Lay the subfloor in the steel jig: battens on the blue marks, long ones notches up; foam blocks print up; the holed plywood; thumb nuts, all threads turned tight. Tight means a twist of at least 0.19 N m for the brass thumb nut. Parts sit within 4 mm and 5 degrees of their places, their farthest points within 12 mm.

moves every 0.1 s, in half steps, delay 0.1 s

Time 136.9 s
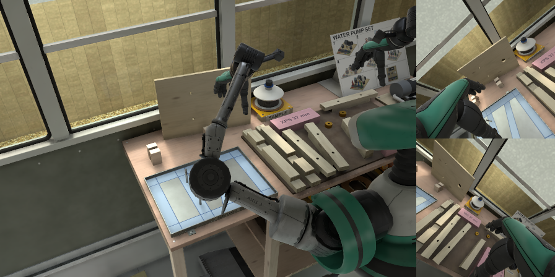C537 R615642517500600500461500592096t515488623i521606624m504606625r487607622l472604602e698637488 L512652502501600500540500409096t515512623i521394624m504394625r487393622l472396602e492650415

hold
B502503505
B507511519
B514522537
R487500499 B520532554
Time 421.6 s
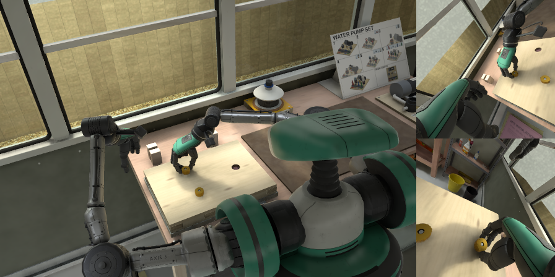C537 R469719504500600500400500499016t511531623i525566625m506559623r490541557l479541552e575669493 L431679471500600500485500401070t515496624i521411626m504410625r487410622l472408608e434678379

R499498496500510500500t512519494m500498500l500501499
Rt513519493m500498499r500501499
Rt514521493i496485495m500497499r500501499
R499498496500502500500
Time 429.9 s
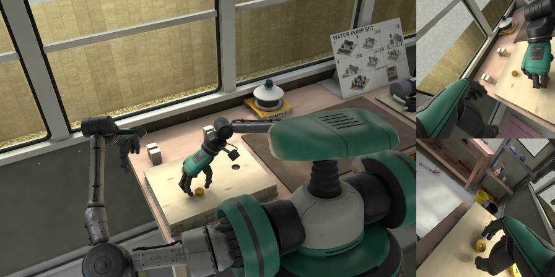C537 R481718476500600500410500456044t515517624i524576625m506576625r490540566l478539559e583680496 L431679471500600500485500401070t515496624i521411626m504410625r487410622l472408608e434677379

Rt500512500i500489500m500488500
Rt500511500i500489500m500488500
R500500500t500502500i500498500m500499500
Rt501511497i499495499m500497498r500500499l501500499
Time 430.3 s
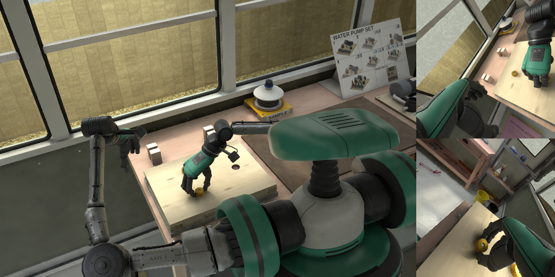C537 R481719476500600500410500456024t515527625i524567626m506564625r490540566l478539559e583680496 L431679471500600500485500401070t515496624i521411626m504410625r487410622l472408608e434677379

Rt503528489i498487495m499490494r500500497l501500497
Rt505541480i497479492m499482491
R500500500500506500500i497478492m499485493r500500497
R499498498500536500500t506540480i497476491m500484493r500500497l500500498e512476507
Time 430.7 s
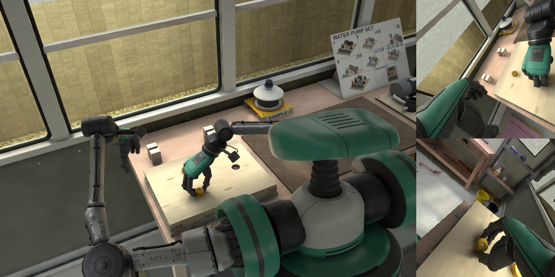C537 R481719476500600500410500457019t514530623i523567625m506562623r490540563l479539557e583680496 L431679471500600500485500401070t515496624i521411626m504410625r487410622l472408608e434677379

R499500498500566500500l501500498
R499500498500556500500r500500497l501501498
Rt507538481i496478492m499485493r500500497l500501498
Rt507536483i496480493m498486494l500500498
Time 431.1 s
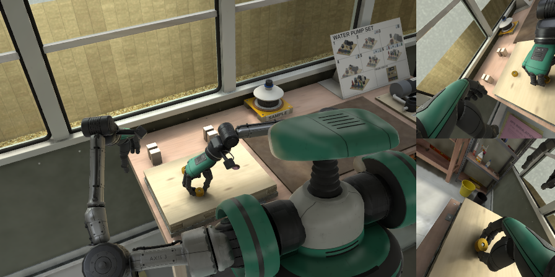C537 R481719476500600500401500488019t513530624i525566625m507562623r490540560l479540554e586675498 L431678471500600500485500401070t515496624i521411626m504410625r487410622l472408608e434678379

Rt507534485i497481494m498487495r500501497l500500498
R498500499t507532486m499488495l500501498
R498500499500522500500t507531487i498482494m500490496
R498502499499560498500t506529488i497483494m501491496r499501499
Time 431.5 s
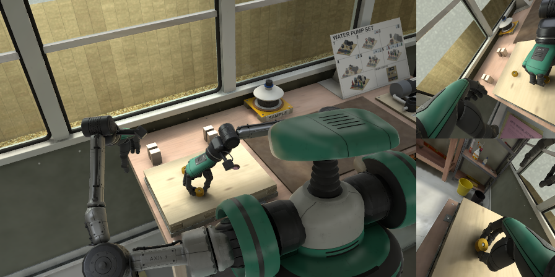C537 R481719476500600500400500493018t514529624i525566625m505560623r490541557l479541552e586674498 L431679471500600500485500401070t515496624i521411626m504410625r487410622l472408608e434678379

R497500497500570500500t506528489m501493497l500501499
R497500497500544500500t506527490i496484495r499502499
Rt507526490i497486495
R498500499500502500500
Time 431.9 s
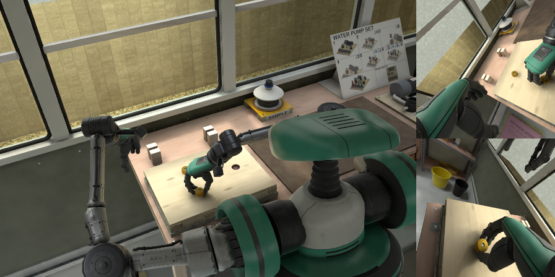C537 R481719476500600500403500524019t513529624i524565625m506561623r490543556l478542551e585671497 L431678471500600500485500401070t515496624i521411626m504410625r487410622l472408608e434678379

Rm500493497
Rt507529489i497485495
R497500497500508500500t508531487i496483494m499491496
R497502497500544500500
